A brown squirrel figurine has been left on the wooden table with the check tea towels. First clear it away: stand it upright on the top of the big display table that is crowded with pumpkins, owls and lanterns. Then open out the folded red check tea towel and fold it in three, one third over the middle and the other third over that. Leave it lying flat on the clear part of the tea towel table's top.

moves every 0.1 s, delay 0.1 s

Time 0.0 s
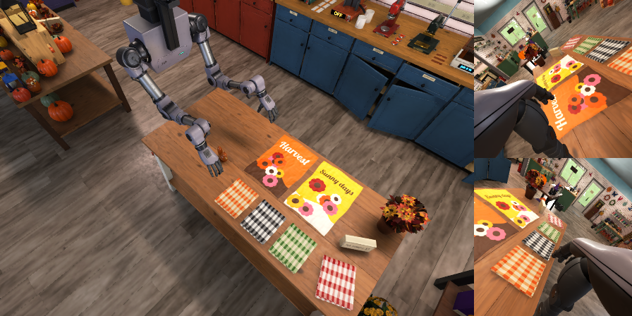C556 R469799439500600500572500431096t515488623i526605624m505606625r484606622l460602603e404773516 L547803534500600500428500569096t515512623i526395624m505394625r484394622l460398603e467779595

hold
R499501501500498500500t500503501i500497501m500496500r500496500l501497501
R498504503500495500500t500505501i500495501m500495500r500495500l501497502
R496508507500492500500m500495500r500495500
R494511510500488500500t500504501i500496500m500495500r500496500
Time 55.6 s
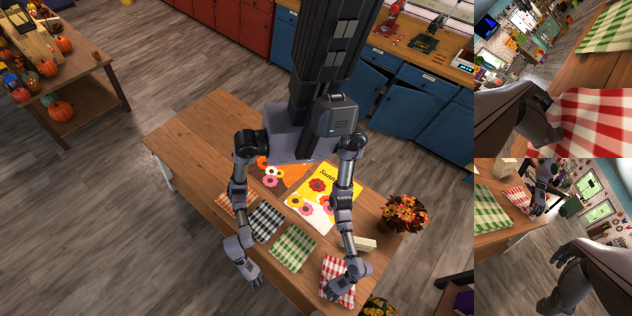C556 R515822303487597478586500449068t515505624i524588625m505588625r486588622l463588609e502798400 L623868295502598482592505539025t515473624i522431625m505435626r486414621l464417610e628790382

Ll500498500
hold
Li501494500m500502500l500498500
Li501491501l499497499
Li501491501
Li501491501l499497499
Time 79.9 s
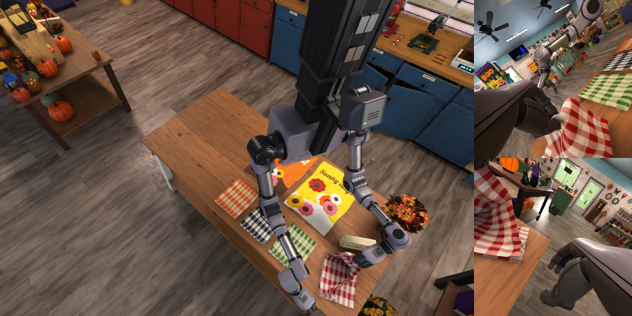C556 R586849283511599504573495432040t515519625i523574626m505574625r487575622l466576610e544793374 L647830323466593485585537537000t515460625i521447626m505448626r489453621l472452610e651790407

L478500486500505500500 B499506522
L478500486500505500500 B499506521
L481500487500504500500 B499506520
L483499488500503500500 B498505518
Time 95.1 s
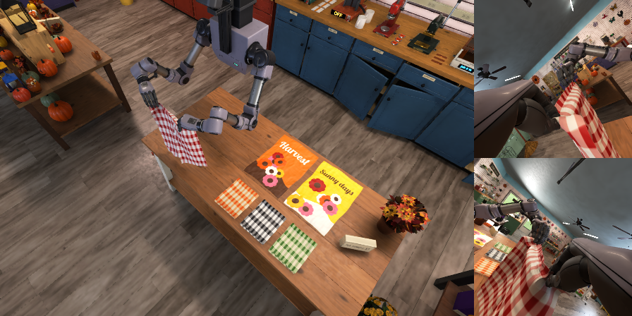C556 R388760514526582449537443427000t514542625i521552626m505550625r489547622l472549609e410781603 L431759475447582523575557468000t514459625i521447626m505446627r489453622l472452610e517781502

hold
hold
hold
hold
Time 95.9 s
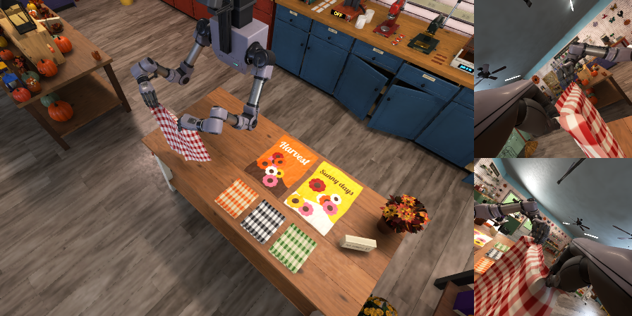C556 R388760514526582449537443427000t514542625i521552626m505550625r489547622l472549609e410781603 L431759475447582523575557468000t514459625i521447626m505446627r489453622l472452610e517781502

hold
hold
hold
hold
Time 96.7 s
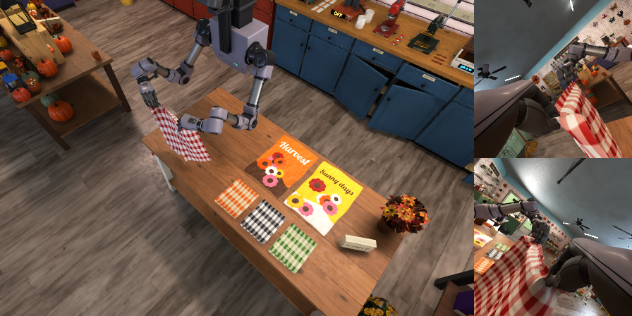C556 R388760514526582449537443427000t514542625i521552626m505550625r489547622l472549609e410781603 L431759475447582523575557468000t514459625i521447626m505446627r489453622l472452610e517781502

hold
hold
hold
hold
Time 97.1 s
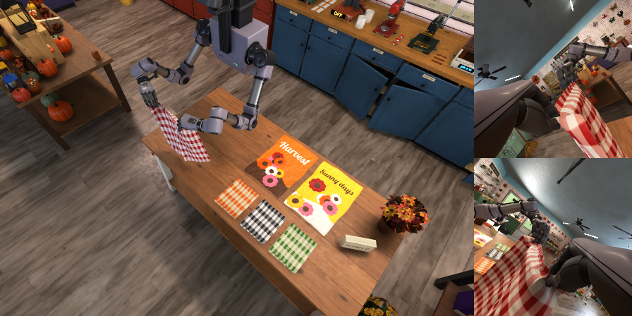C556 R388760514526582449537443427000t514542625i521552626m505550625r489547622l472549609e410781603 L431759475447582523575557468000t514459625i521447626m505446627r489453622l472452610e517781502

hold
hold
hold
hold
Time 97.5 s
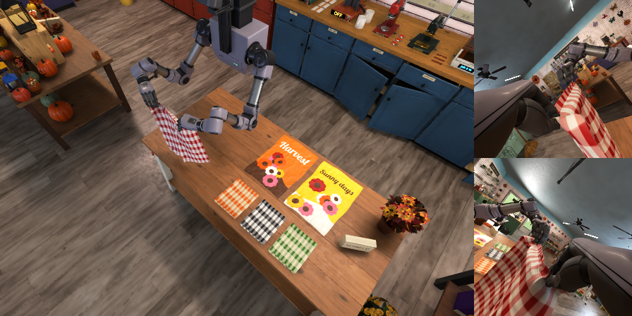C556 R388760514526582449537443427000t514542625i521552626m505550625r489547622l472549609e410781603 L431759475447582523575557468000t514459625i521447626m505446627r489453622l472452610e517781502

hold
hold
hold
hold
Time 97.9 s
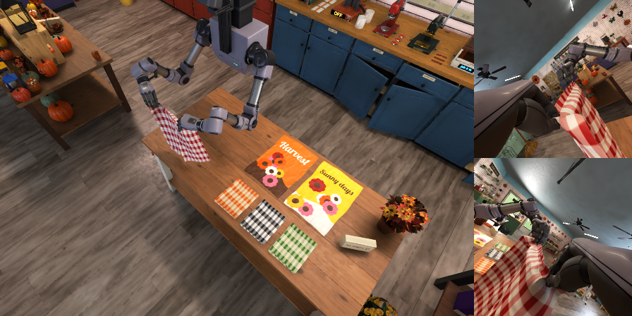C556 R388760514526582449537443427000t514542625i521552626m505550625r489547622l472549609e410781603 L431759475447582523575557468000t514459625i521447626m505446627r489453622l472452610e517781502

hold
hold
hold
hold
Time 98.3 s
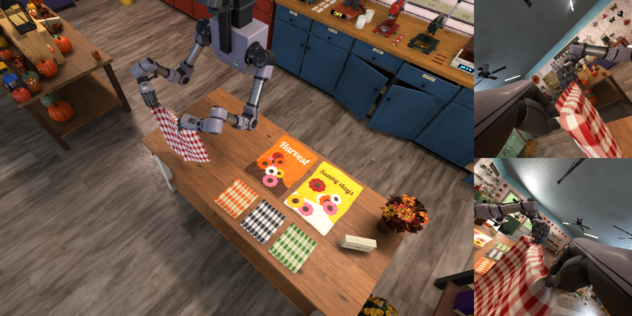C556 R388760514526582449537443427000t514542625i521552626m505550625r489547622l472549609e410781603 L431759475447582523575557468000t514459625i521447626m505446627r489453622l472452610e517781502

hold
hold
R502510504 L503511502
R506522508 L507523505
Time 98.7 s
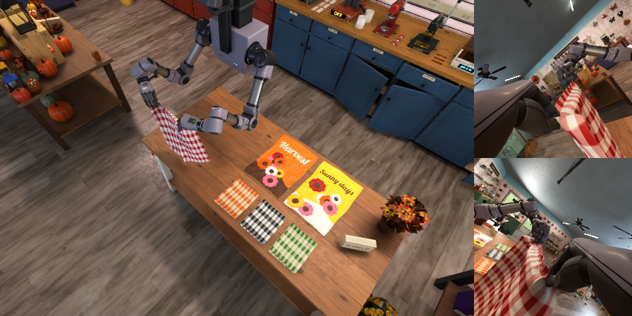C556 R388760514526582449537443427000t514542625i521552626m505550625r489547622l472549609e410781603 L431759475447582523575557468000t514459625i521447626m505446627r489453622l472452610e517781502

R512534515 L514536511
R516539519501500500500 L518542516
R521541524 L523543522499500499500
R524538527501499501500 L526540525499500498500
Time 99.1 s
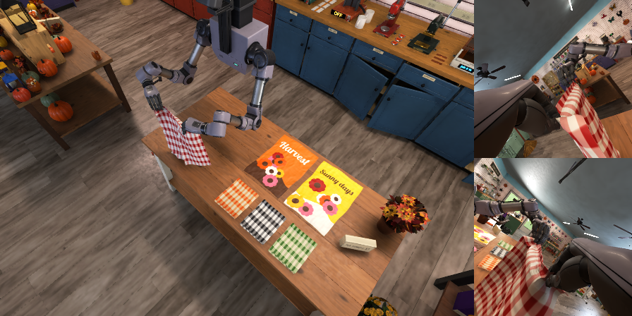C556 R393774520526582449537443427000t514542625i521552626m505550625r489547622l472549609e418790615 L436774480447582523575557468000t514459625i521447626m505446627r489453622l472452610e529789511

R526536529502499501500 L527538527499500498500
R526535529502500501500 L527536528499500498500
R526535530502500501500 L528536529499500498500
R527535531 L528537529499500498500
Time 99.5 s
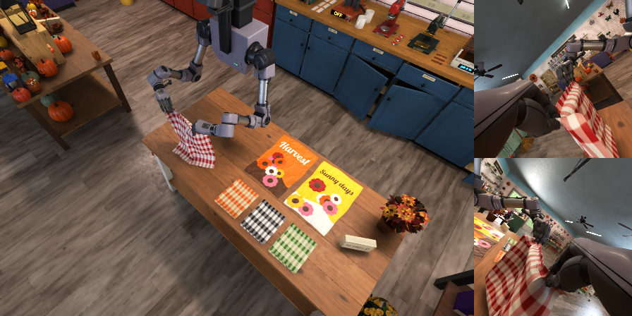C556 R403787530525583451538445426000t514542625i521552626m505550625r489547622l472549609e427794626 L446787490449583522577555467000t514459625i521447626m505445627r489453622l472452610e541793520

R527535530502499500500 L527536528499500498500
R526534529502500501500 L527535528499500497500
R526534529502500501500 L528536528
R526534529502500501500 L528536528499500498500
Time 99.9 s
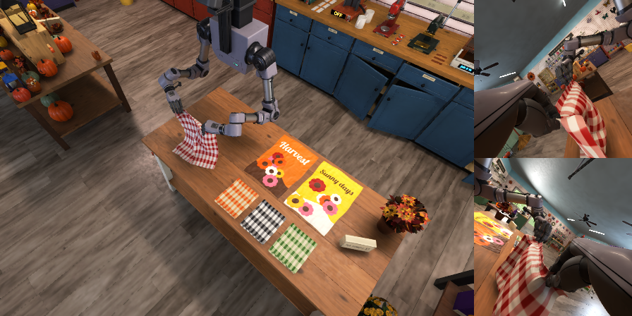C556 R414802543524585453539447424000t514542625i521552626m505550625r489547622l472549609e440796642 L457801502451585521578553467000t514459625i521447626m505445627r489453622l472452610e556796534

R525534528502499501500 L527536527499500497500
R525533527502499501500 L525535526498500497500
R524533526503500501500 L524534526498500497500
R524533526503500501500 L525533525
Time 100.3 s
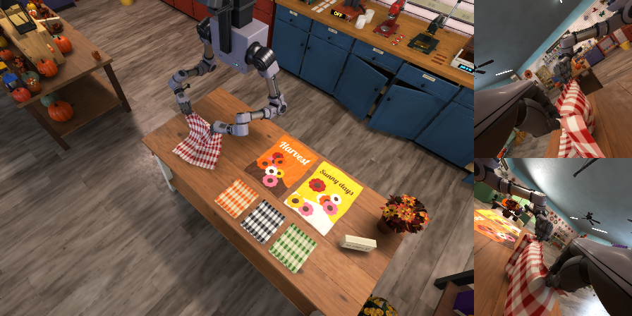C556 R426818555523587455540450423000t514542625i521552626m505550625r489547622l472549609e456794657 L469817515454587519580550466000t514459625i521447626m505445627r489453622l472452610e569793551

R523532525502500501500 L524533524499500497500
R522531524502500501500 L523532523499500497500
R521531524503500501500 L522533524499500497500
R521531523503499501500 L523533523498500497500
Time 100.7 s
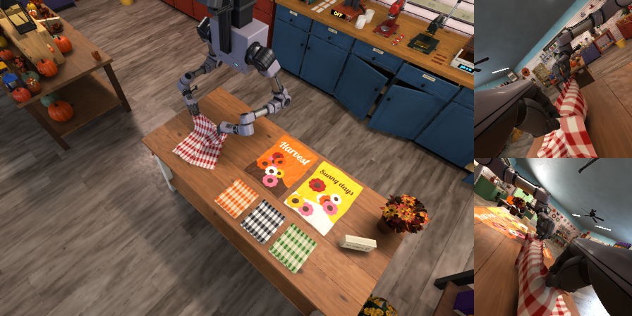C556 R434829564521588458540453421000t514542625i521552626m505550625r489547622l472549609e464791663 L477829524456588519581547466000t514459625i521447626m505445627r489453622l472452610e575791559

R520530523503499502500 L522531522498500497500
R520530523503500502500 L522531523499500496500
R521529523503500501500 L522531523499500496500
R521530523503500501500 L522532522498500497500
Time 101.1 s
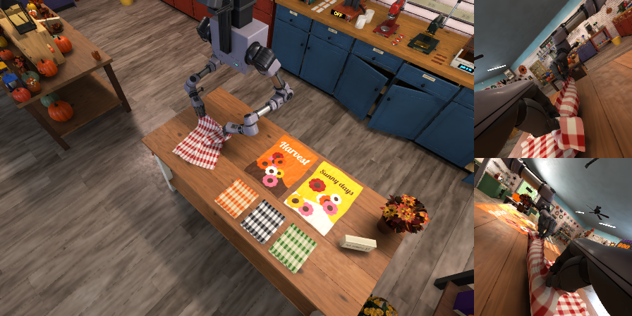C556 R443842574519590461541457420000t514542625i521552626m505550625r489547622l472549609e473788667 L486842533460590517583544465000t514459625i521447626m505445627r489453622l472452610e578787569

R520530522503500502500 L521531522498500497500
R521530523 L522531523498500497500
R520527523503499501500 L522528523499500497500
R519523522503499501500 L520524522499500497500
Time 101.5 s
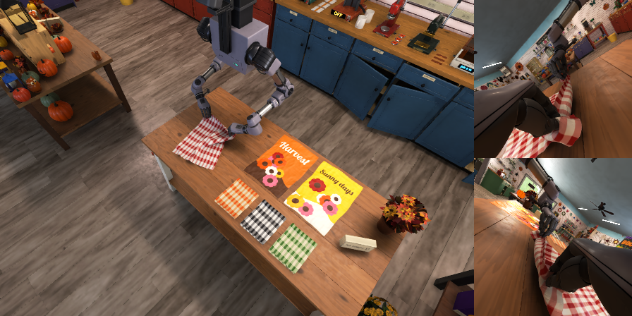C556 R453856584518592465542461418000t514542625i521553626m505550625r489547622l472549609e482783670 L496856544464592515585539464000t514459625i521447626m505445627r489453622l472452610e580783578

R518518520503500501500 L519519519498500497500
R517513519502500501500 L519514518498500497500
R515510517502500501500 L517511517499500497500
R512507513502500501500 L514508514
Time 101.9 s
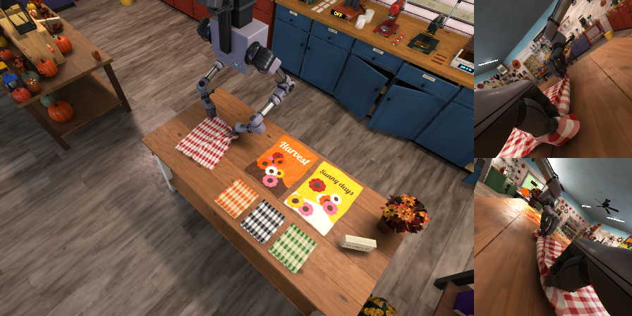C556 R459863591517593468542464417000t514542625i521553626m505550625r489547622l472549609e485781672 L502862551466593514586536464000t514459625i521447626m505445627r489453622l472452610e582781582

R507504508 L508505507499500498500
hold
L501501501
hold
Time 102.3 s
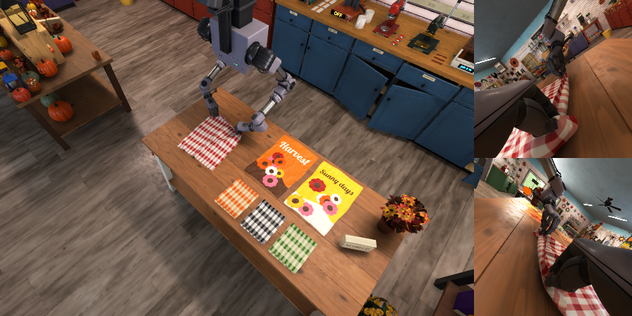C556 R463865595516594469542465416000t514543625i521553626m505550625r489547622l472549609e488779673 L506864554468594513587534463000t514459625i521447626m505445627r489453622l472452610e582779585

L502501500500500500500
R499499500 L501500499
R494493495500498500500 L497494495500499500500
R489486488500497500500 L493488491500498500500
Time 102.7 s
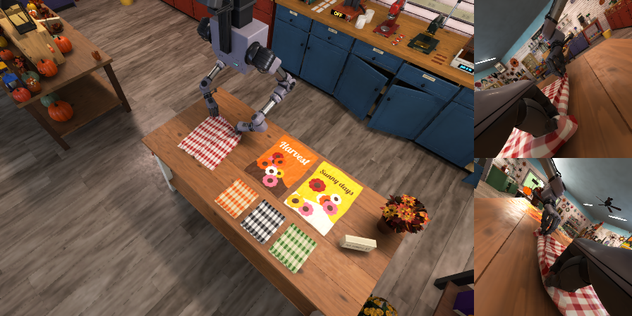C556 R463864595516594469542465416000t514543625i521553626m505550625r489547622l472549609e488779673 L506864554468594514586535464000t514459625i521447626m505445627r489453622l472452610e583779584

R484481482500496501500 L490482485499497499500
R482478478500496501500 L488479482499496499500
R480479476501496500500 L485480479499496499500
R478482473502497501500 L482482477499496498500
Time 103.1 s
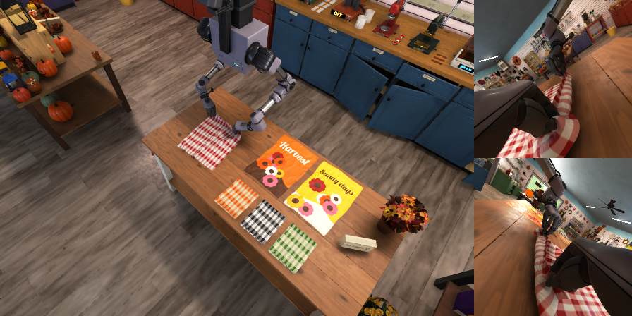C556 R457857588517594470547466418000t514543625i521553626m505550625r489547622l472549609e486782670 L501857549468594512588534467000t514459625i521447626m505445627r489453622l472452610e583779584

R476487470502498502500 L479487473499497497500
R475492469503498502500 L478492472499499496500
R475498468504499502500 L478499471498500496500
R475503469504500502500 L479505473498500495500
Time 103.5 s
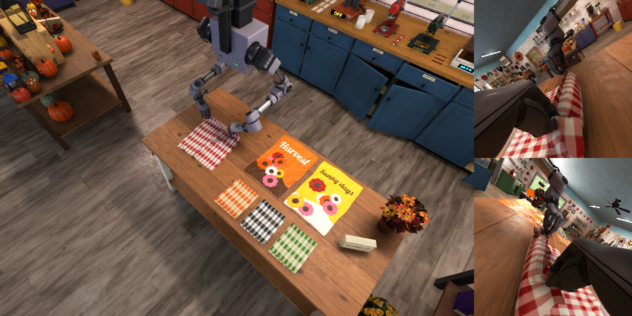C556 R448852576516595474550469419000t514543625i521553626m505551625r489547622l472549609e482789658 L493852539471595510590531470000t514459625i521447626m505445627r489453622l472452610e576785581

R479508473504500502500 L482510476498499495500
R481512476504500503500 L484514480498499495500
R483515479504500503500 L487517483498500496500
R485517481503499502500 L489518485498500496500
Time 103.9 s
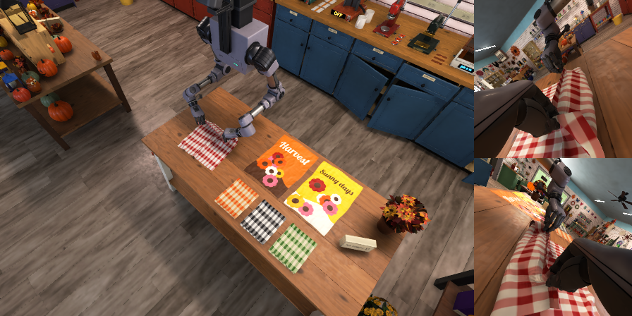C556 R439855565513597479551475417000t514543625i521553626m505551625r489547622l472549609e477795643 L485855528477597508592525470000t514459625i521447626m505445627r489453622l472452610e565792575

R487518483503499502500 L489519486498500496500
R487518484503500502500 L490519487
R488516486503500502500 L492517488499500497500
R491513489502500502500 L494514491499500497500
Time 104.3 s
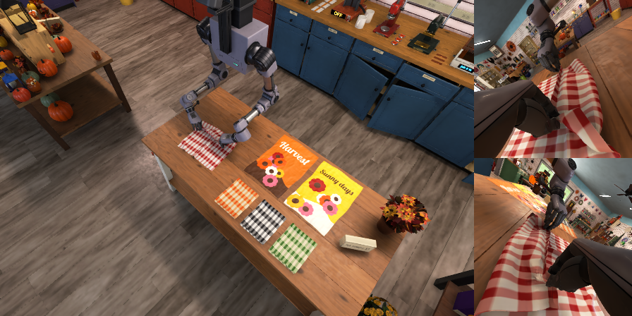C556 R433863557511598484552481417000t514543625i521553626m505551625r489547622l472549609e470798631 L480863521481598506593520469000t514459625i521447626m505445627r489453622l472452610e555796569

R494507494 L496508495
L500504499
hold
hold
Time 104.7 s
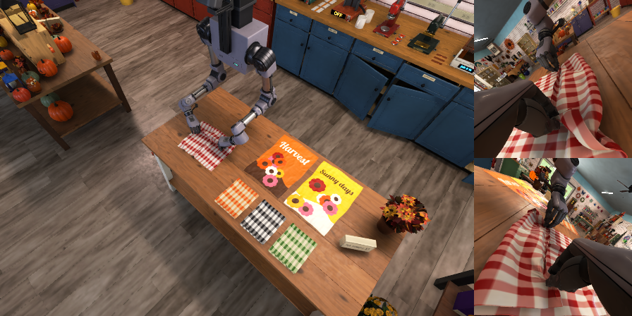C556 R431866554510598485552482416000t514543625i521553626m505551625r489547622l472549609e469798629 L478866520483598506593518469000t514459625i521447626m505445627r489453622l472452610e553796567

L501501500
Rt503525490m500494497r500501500
Rt502515494i499492497m500500499r499506500l499505501 Lt503487494i499507497m500504497r500494501l499495500
Rt501496498i501506500m500510500r499512501l498510501 Lt502504499i501494499m500494498r499485501l496483502
Rt501483499i501514500m500514500r498520500l496520501 Lt501516500i501490499m500490498r498481500l496483500
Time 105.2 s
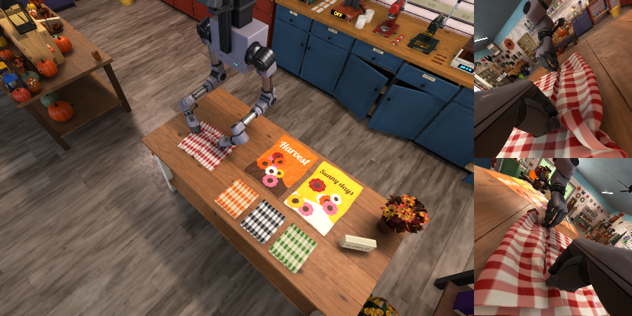C556 R431866554509598485552482416000t514543625i521553626m505551625r489548622l471550609e469798629 L478866520483598506593518469000t514458624i521446626m505445627r489452622l471451609e553796568

R500500500t501480500i502516499m500513500r499514500l497514500 Lt501519501i501485500m500487499r499487500l497485499
Rt500484500i501513498m500511500r499508499 Li501488500r499491499
Rt500494500i501505499m500506500r500505500l499504499 Lt500505500m500495500l499495500
R500500500 Li500498500m500499500r500497500
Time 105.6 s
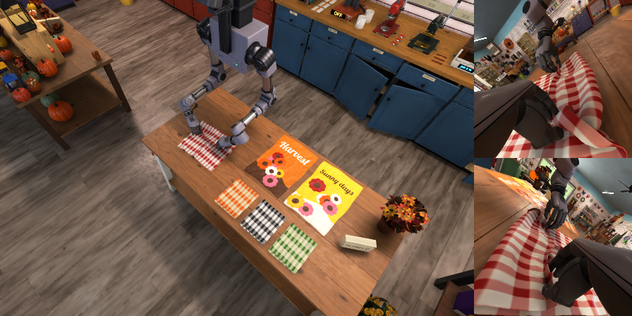C556 R431866554509598485552483416027t515525624i522568626m505566625r488566622l468567610e469798629 L479866520483598505594518469028t515475625i522433625m505432625r488434622l467432609e553796568

Ll500499500
hold
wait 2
R497497496t500497500i500504500m500504500r500504500l499504500 L504500495499501497500t500504500i500497500m500496500r500496500l499496500
R494493493t500493500i501507500m500507500r499508500l498507500 L509501490498502494500t500507500i501493500m500493500r499493500l499493500
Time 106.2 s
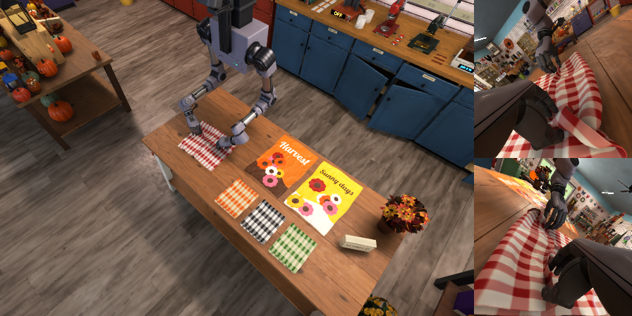C556 R431866554509598485552482416031t515524624i523570625m505570625r487570622l467570609e469798629 L479866520484599506594517469031t515476624i522430625m505430625r487430622l467430609e553796567

R492490490t500493500i501507500m500507500l499507500 L512501484497502492500t500507500i501493500m500493500r499493500l499493500
R492489490 L513502482497502492500
R493487490 L512501480498502494500
R492485489 L511500476499501496500
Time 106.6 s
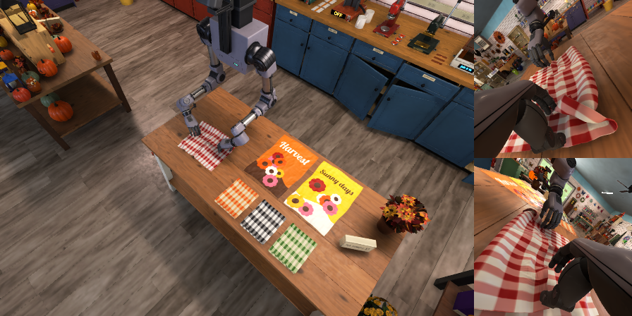C556 R428862551509598485552482416044t515517624i523577625m505577625r487577622l466577609e467799627 L483867514493600502594507466045t515483624i523423625m505423625r487423622l466422609e553797564

R492484488 L509499474
R491484488500499501500 L506498474
R488485485500498502500 L503491475
R485488481501496503500 L497482475
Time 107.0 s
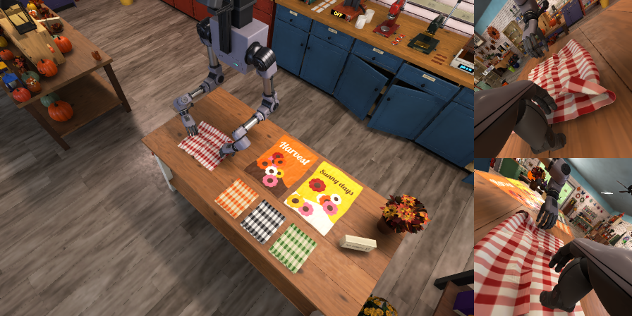C556 R424856546509598485552483417045t515517624i523577625m505577625r487577622l466578609e465799622 L487866504497600502594504465046t515483624i523423625m505423625r487423622l465422609e556797554

R482492477501493505500 L491476477499501500500
R481496474500491507500 L485474478499502500500
R480499473500491508500 L475478480497505501500
R480499473501491508500 L464484481495509502500
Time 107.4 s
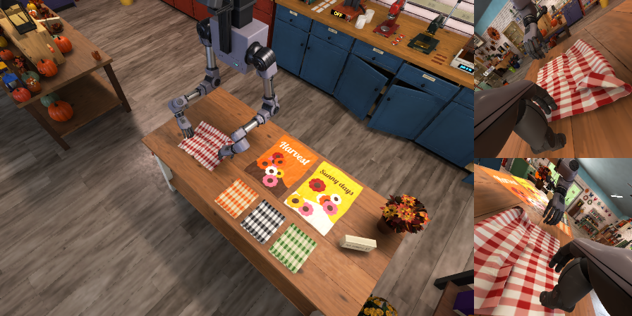C556 R417852537503599486561487422045t515517624i523577625m505577625r487577622l466578609e458798612 L484857494497600501593503464046t515483624i523423625m505423625r487423622l465422609e555797545

R479499473501491508500 L455491482494513502500
R480499474500491507500 L452495482493514502500
R484500478500492506500 L453497483493514502500
R488499484500494505500 L458498486494513502500
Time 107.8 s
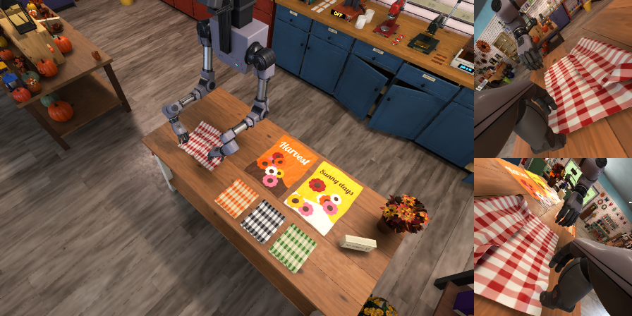C556 R408852526494599487572495431045t515517624i523577625m505577625r487577622l466578609e450794599 L467853485493600493586502449046t515483624i523423625m505423625r487423622l465422609e535798538

R492500488500496504500 L468498489495510502500
R494500492500497503500 L478498493496507502500
R497500496 L490499497
L497500500
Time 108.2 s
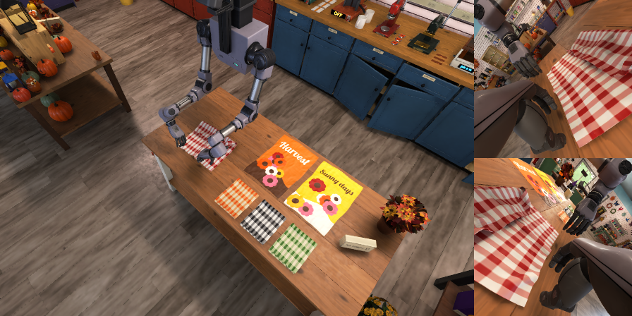C556 R404852520489599487577500436045t515517624i523577625m505577625r487577622l466578609e446791593 L452852480489598487577500436046t515483624i523423625m505423625r487423622l465422609e520795533

hold
hold
L505499508
L510498518
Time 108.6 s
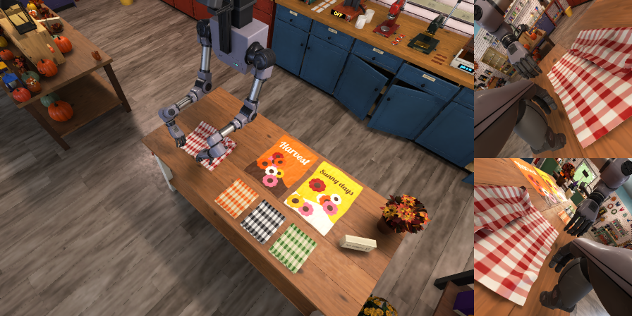C556 R404852520489598487577500436045t515517624i523577625m505577625r487577622l466578609e446791593 L452852480489598487577500436046t515483624i523423625m505423625r487423622l465422609e519795533

L517497530
L521496537
L523496542
L524497544500501502500
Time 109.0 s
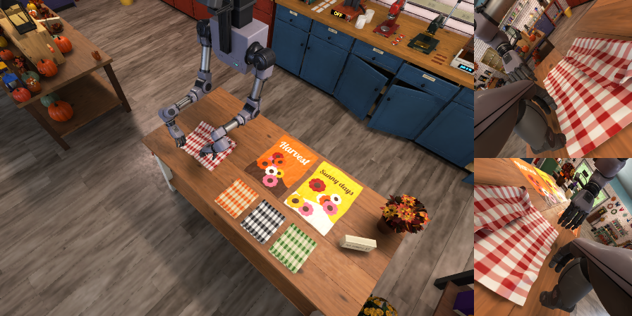C556 R404852520489599487577500436045t515517624i523577625m505577625r487577622l466578609e446791593 L458850491488598486577500436046t515483624i523423625m505423625r487423622l465422609e526798544

L524498544499502504500
L525499544498503505500
L526501545498504508500
L526504544497505510500
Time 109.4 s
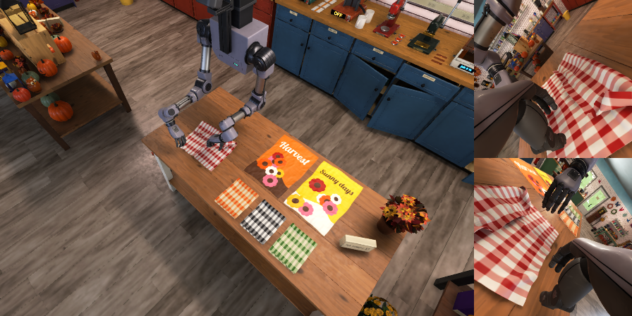C556 R404852520489599487577500436045t515517624i523577625m505577625r487577622l466578609e446791593 L469849512482597484575503434046t515483624i523423625m505423625r487423622l465422609e540797569

L526506543497506512500
L525507543496507514500
L524507540496507514500
L522507536496506513500
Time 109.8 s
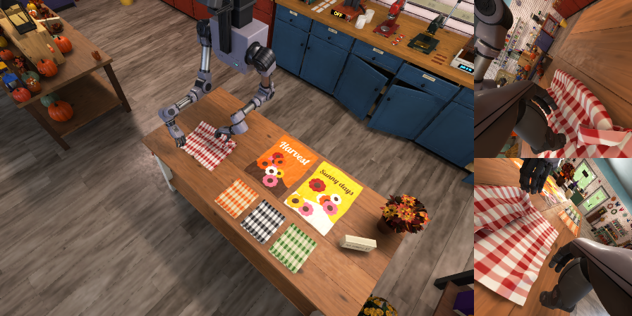C556 R404852520489599487577500436045t515517624i523577625m505577625r487577622l466578609e446791593 L480851530463591482567513427046t515483624i523423625m505423625r487423622l465422609e557790585

L516505526497505510500
L511503517498503506500
L505502508500502503500
hold
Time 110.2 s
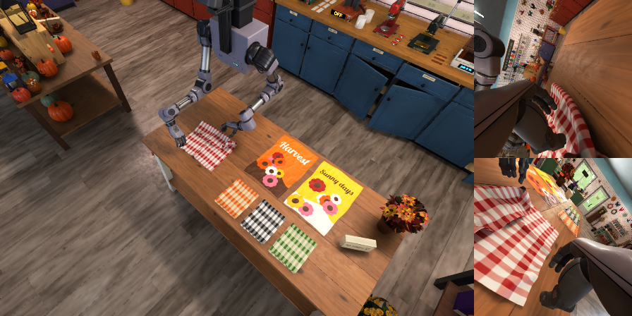C556 R404852520489599487577500436045t515517624i523577625m505577625r487577622l466578609e446791593 L486853540451585480561517422046t515483624i523423625m505423625r487423622l465422609e566786589

hold
L500500500
L500501500
L501507496
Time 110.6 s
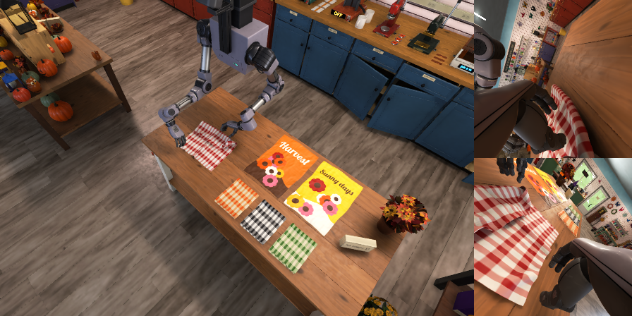C556 R404852520489598487577500436045t515517624i523577625m505577625r487577622l466578609e446791593 L485853541450585482560518422046t515483624i523423625m505423625r487423622l465422609e566786588

L502514491
L501517488
L499516487
L497513487
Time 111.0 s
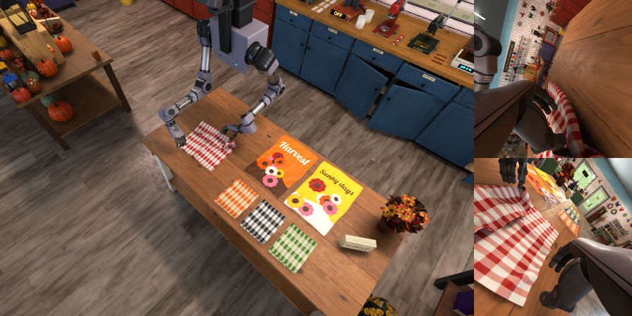C556 R404852520489598487577500436045t515517624i523577625m505577625r487577622l466578609e446791593 L486860536450585482560518422046t515483624i523423625m505423625r487423622l465422609e567789582

L495510486
L494508484
L494507484
L495506483
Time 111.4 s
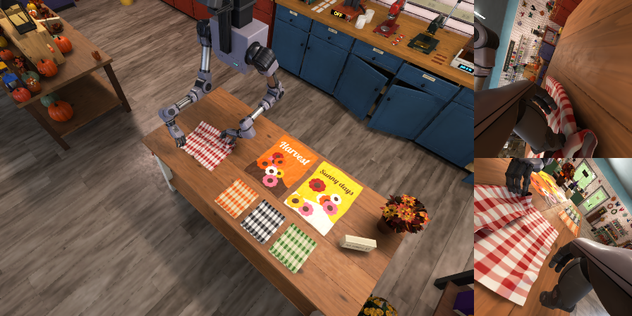C556 R404852520489598487577500436045t515517624i523577625m505577625r487577622l466578609e446791593 L484863531450585482560518422046t515483624i523423625m505423625r487423622l465422609e565791577

L496504483
L497503482
L496503482
L495503482
